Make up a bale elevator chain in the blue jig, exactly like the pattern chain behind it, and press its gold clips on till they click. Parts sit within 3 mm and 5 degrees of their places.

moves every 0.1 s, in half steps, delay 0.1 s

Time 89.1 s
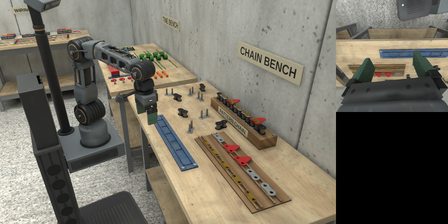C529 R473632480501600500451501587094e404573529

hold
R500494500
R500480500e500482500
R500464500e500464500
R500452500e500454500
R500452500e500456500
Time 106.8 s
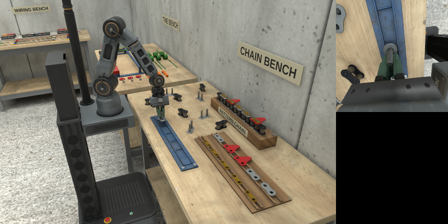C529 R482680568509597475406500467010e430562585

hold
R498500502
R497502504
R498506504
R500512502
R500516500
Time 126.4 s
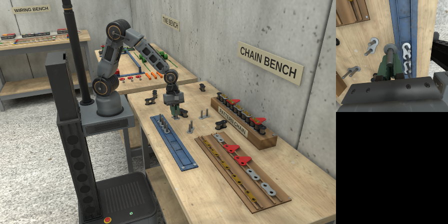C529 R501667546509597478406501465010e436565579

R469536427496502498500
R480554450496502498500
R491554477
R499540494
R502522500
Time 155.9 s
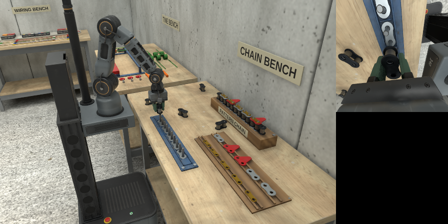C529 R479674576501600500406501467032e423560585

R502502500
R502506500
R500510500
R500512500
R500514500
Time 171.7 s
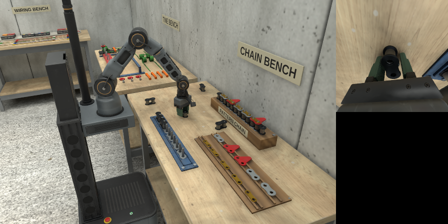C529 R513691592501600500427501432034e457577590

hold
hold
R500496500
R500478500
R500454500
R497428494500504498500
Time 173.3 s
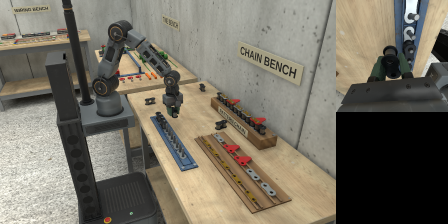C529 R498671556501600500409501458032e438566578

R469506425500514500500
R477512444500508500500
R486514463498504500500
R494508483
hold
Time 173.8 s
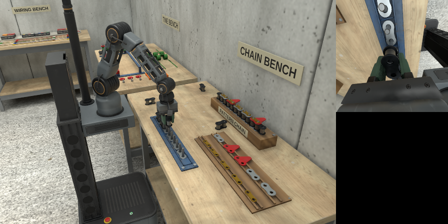C529 R492673541501600500406501467032e437566571

hold
R500500500
hold
R500504500
R500506500
R500510500
R500512500
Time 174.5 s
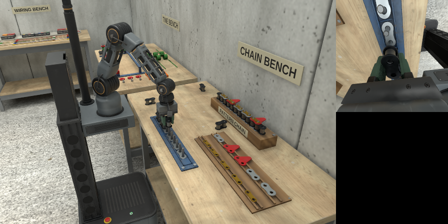C529 R492675540501600499406501467032e437567571

R500512500
R500510500
R500506500
hold
hold
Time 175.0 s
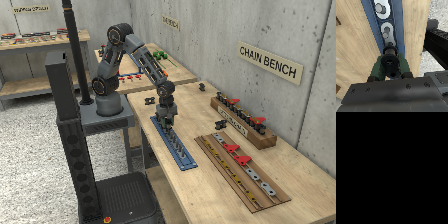C529 R492678540501600499406501467032e439568570

hold
R500514500
R500532500
R500538500
R500532500
R500524500
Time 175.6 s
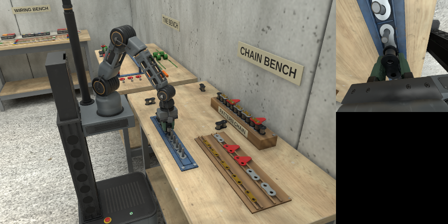C529 R492682540501600499406501467032e443570568

R500518500
R500510500
hold
hold
R500498500
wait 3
R500500500500500500510
R500500500500500500507
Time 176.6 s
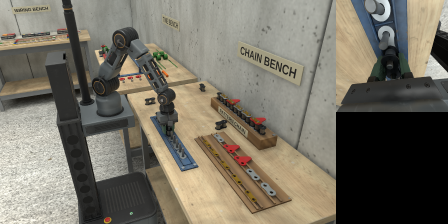C529 R492687540501600499406501467032e445572567

hold
hold
R500494500500500500511
R500482500
R500466500
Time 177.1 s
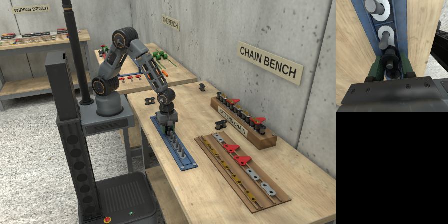C529 R492687540501600499406501467039e445572567

R500448500
R497440510500504500500
R494448535500510500500
R491464560500518500500
R487480576502528500500
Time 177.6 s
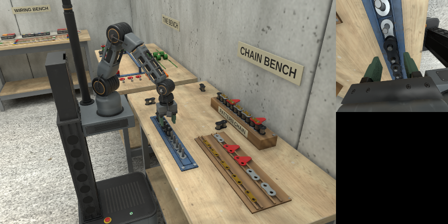C529 R491674543501600499405501470053e437566572

R486494582502534500500
R486500582500536502500
R486500580500536502500
R485500578502536500500
R487500574502536500500
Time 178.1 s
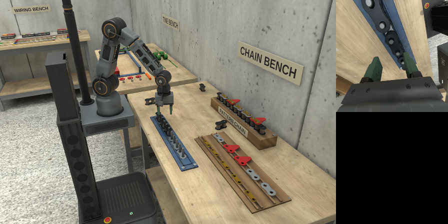C529 R488672564501600499400501500053e430562581

R489500572500536500500
R489500572500536500500
R488502570502536500500
R488500568502536500500
R488500570502536500500
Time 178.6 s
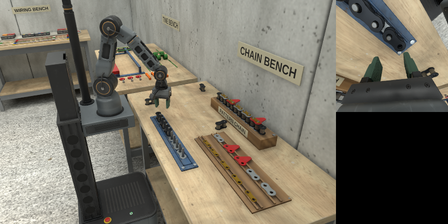C529 R484672584501600500405501532053e425561587

R489500572500536500500
R488500570500536500500
R486500570502536500500
R484500570502536500500
R483500573502536500500
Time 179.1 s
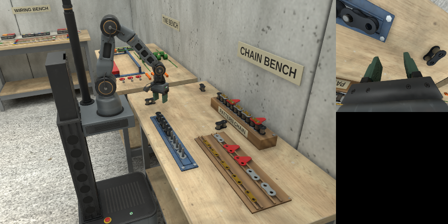C529 R481672603501600500421501562053e423560591

R477500575502536500500
R471500574500536502500
R465502575500536502500
R462506573502534500500
R458512570502530500500
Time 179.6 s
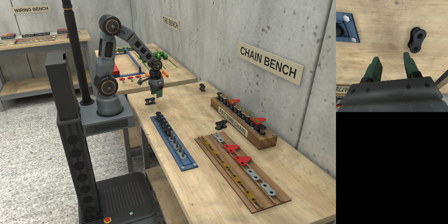C529 R473672623501600500446501584053e422561596

R461520559502522500500
R475530539
R488528520
R497516506
hold
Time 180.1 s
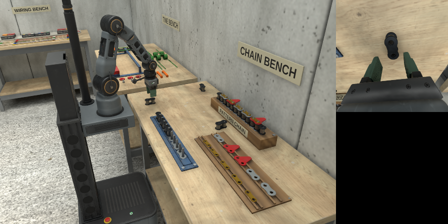C529 R465678636501600501460500592053e424562602

hold
R489516495500504502491
R481534492500508502500
R485548494
R494548499
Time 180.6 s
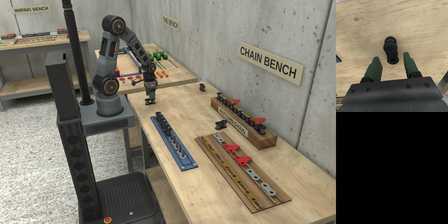C529 R463682635500600501463499593049e426563604

R498540500
R500526500
hold
hold
R500500500
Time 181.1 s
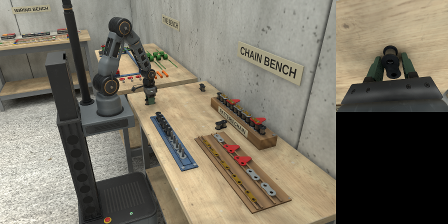C529 R462691635500600501464499593044e432566609

R500500500500500500477
hold
hold
hold
hold
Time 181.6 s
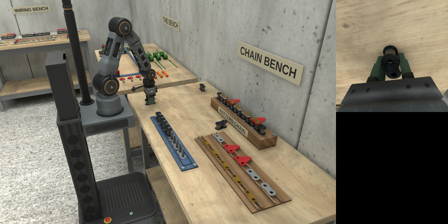C529 R462691635500600501464499593033e432566609

hold
R500488500
R500464500
R503436496500506498500
R511412489500516500500
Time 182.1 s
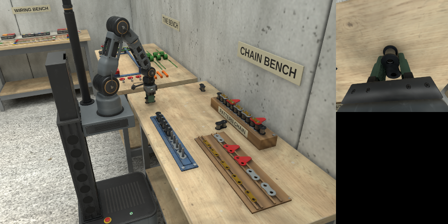C529 R462686635500600501464499593032e430565607

R528420468500526500500
R550448444500532500500
R561474424498536500500
R558492414498538500500
R548500412498538500500
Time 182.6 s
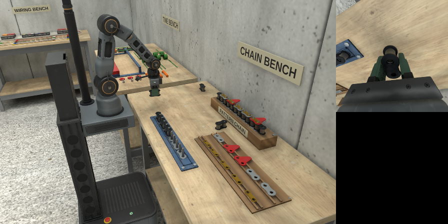C529 R473671622500600501490499599032e420560595

R539500409500538500500
R529500410500538498500
R523500409498538498500
R521500409498538500500
R519500411498538500500
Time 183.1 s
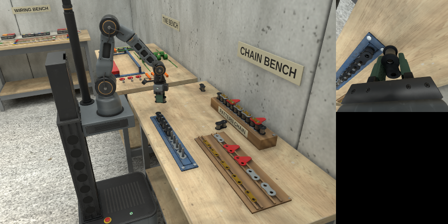C529 R482671598501600501524499597032e423560590

R519500409498538500500
R519500411498536500500
R519502411500536500500
R519500411500538500500
R519500409498538500500
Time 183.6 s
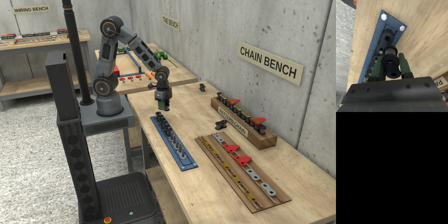C529 R487671574501600501556499583032e427561585

R519500407498538500500
R521502405500538500500
R522500403500538498500
R522500399498538498500
R522500397498538500500
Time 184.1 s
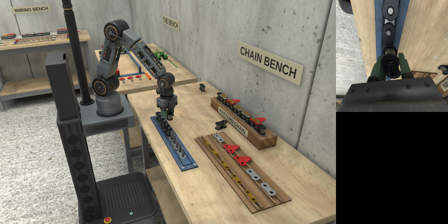C529 R492671549501600500581499559032e434564576

R522502399498536500500
R521504403500532500500
R517510421500524500500
R513514444498514500500
R508514467498506500500
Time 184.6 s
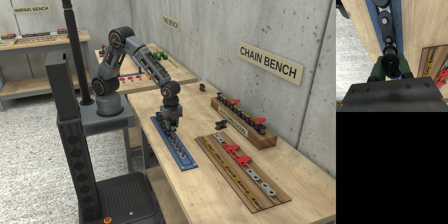C529 R497672525501600500594499534032e441571564

hold
hold
hold
R500504500
R500508498
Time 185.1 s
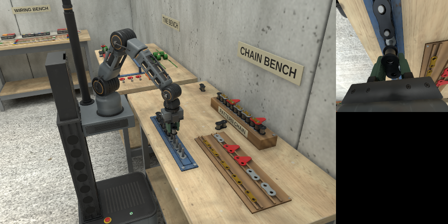C529 R498674522501600499594500533032e443572562

R498510498
R500510500
R500512500
R500512500
hold
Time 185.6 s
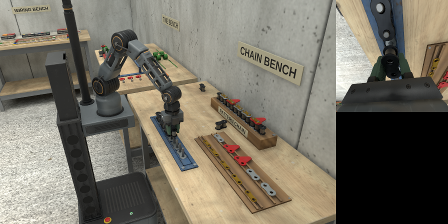C529 R498677522501600499594500533032e444574561

hold
hold
R500516500
R500532500
R500538500
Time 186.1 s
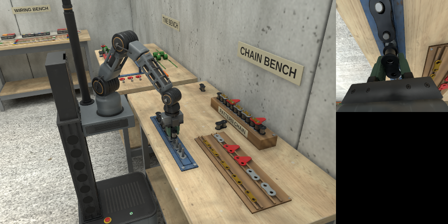C529 R498680522501600499594500533032e445574560

R500532500
R500526502
R500518502
R500508500
hold
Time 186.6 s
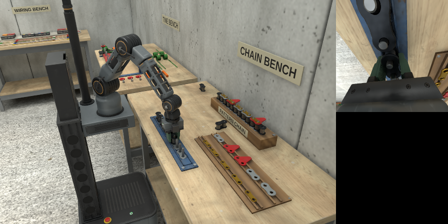C529 R498687522501600499594500533032e449578558

hold
R500498500
hold
hold
hold
R500500500500500500510
R500500500500500500507
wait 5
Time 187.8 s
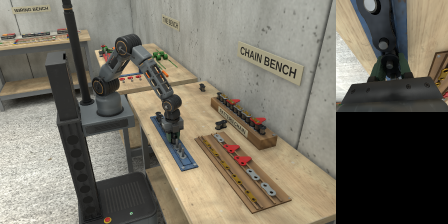C529 R498687522501600499594500533033e449578558

hold
R500494500500500500514
R500482500
R500466500
R500448500
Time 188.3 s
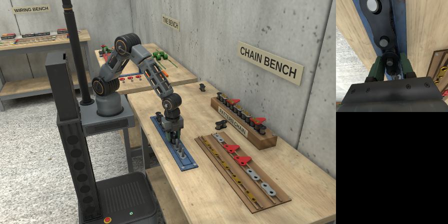C529 R498685522501600499594500533039e448577558

R501438508
R509436525502500498500
R518446550502502498500
R527468577502502498500
R532486597504502498500
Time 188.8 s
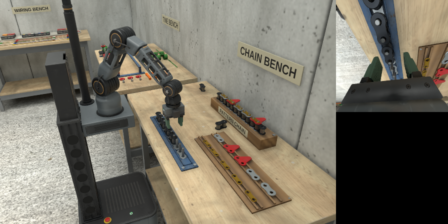C529 R501670529502600500595498532053e442571565

R535496603503502496500
R534500601503502496500
R535502605503502496500
R535500603503504494500
R535500603505504493500
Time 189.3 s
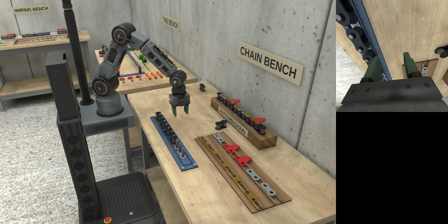C529 R510669557506600503595494530053e442568575

R535500603505502495500
R537500602505502495500
R537500602505502493500
R535500603505504493500
R535500603505504493500
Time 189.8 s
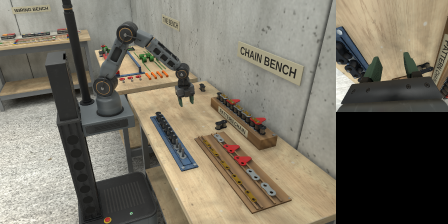C529 R519669585511599506595487527053e445569585

R537500602505502495500
R537500602505502495500
R537500602505504493500
R537500602505504493500
R537500604505502493500
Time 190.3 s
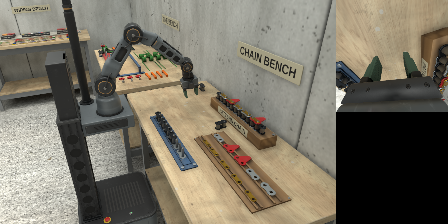C529 R528669613516598510595482523053e450572595

R537500602503502496500
R534500601503502496500
R535500603505502493500
R537500602505502493500
R536500600505502495500
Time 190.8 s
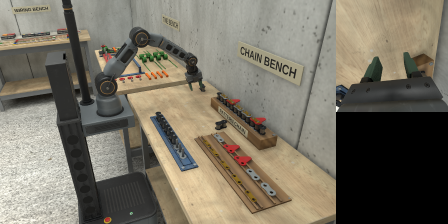C529 R537669641521597514595477521053e457579606

R537500602505502495500
R535500603503502496500
R535502603503502496500
R534508597503502496500
R531520589503502496500
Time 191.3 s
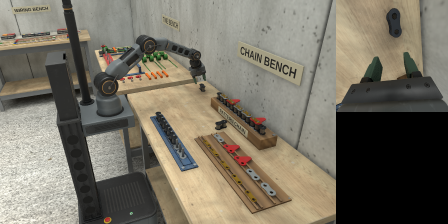C529 R547669668525596516595473518053e464593619

R525532570
R515538539502500498500
R508534513
R502518504
hold
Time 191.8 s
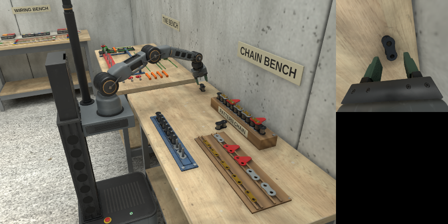C529 R551677681526595517594471517053e468609628

hold
hold
hold
R501510508498498502500
R502522516497498504500
R506542517497498504500
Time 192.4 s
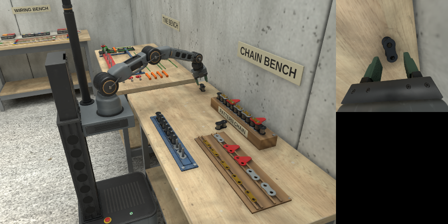C529 R551678682525595517594472518053e469611628

R512552513
R511546507
R508530503
R502512502
hold
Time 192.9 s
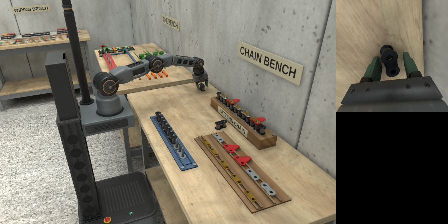C529 R553688685524596516595473519053e472625631

R500500500
R500500500500500500468
hold
hold
hold
hold
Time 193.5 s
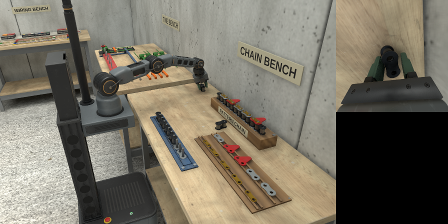C529 R553689685524596516595473519037e472626631

hold
R500496500
R502474500
R502446498
R496418486
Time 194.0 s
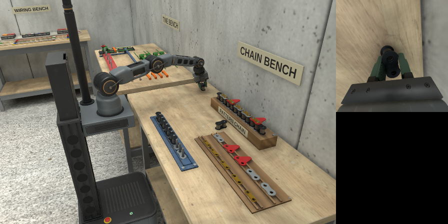C529 R553685685524596516595474519032e472625631

R490408471
R485428443500498500500
R478466418
R474488400
R469494393500498500500
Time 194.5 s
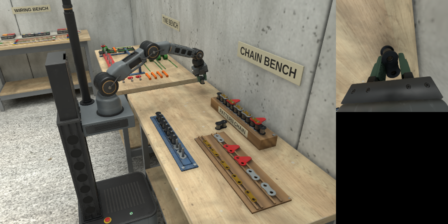C529 R550669671524596516594473520032e467602624

R469498391
R469500391498498502500
R469500393498498502500
R471500393498496500500
R471500393
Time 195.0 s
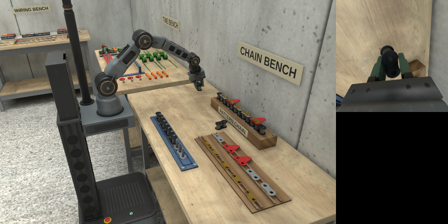C529 R542669641524596517594473522032e460583609

R471500393500498502500
R471500391500498502500
R471500393
R471500391498498500500
R471500393498496500500
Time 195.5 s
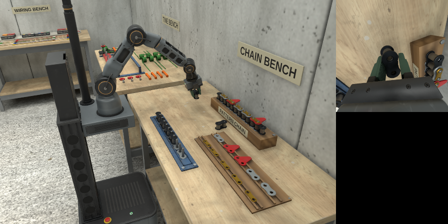C529 R534669612523596517593473523032e454575595

R469500391
R471498393500498500500
R471498393500498500500
R471500393500498502500
R471500393500496502500
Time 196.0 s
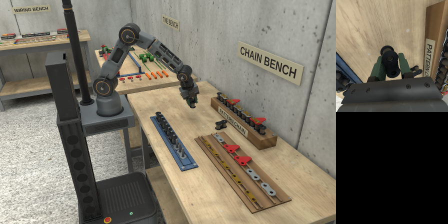C529 R526670583523596517593473526032e448570584

R473498392
R471500391498498500500
R471500393498498500500
R471500395
R473498390500498500500
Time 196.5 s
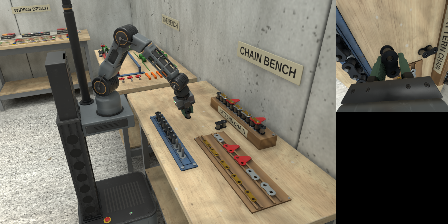C529 R518670554522596517592474529032e445570573

R473500392
R473500390498498500500
R471500391498498500500
R471500395500498500500
R474498400500498500500
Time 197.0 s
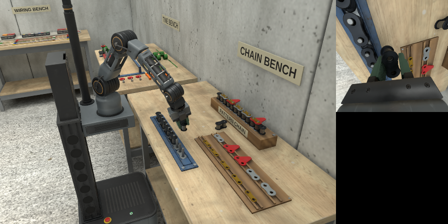C529 R510670524522596518592474531032e444574560

R477498408
R481500428
R486500451
R493498475
R499498490500498500500
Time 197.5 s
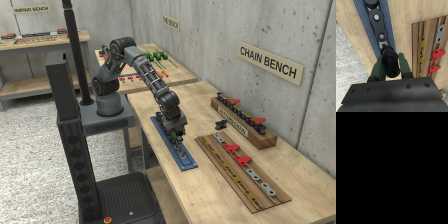C529 R505670505521596518591474531032e444579550

hold
hold
R498502502
R498506502
R500510502
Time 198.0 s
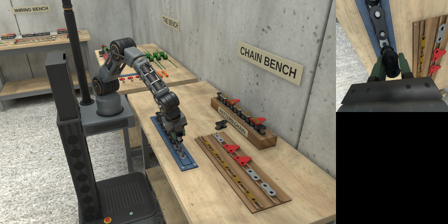C529 R505670505521596518591474532032e444580549

R500514502
R500516500
R500514500
R500512500
R498510500
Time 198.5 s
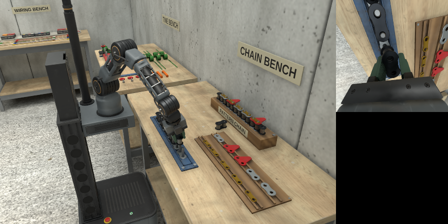C529 R505674505521596518591474532032e445581548

R498506500
hold
hold
R500516500
R500532500
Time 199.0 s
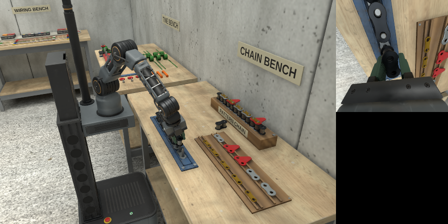C529 R505676505521596518591474532032e445582547

R500536500
R500532500
R500526502
R500520500
hold
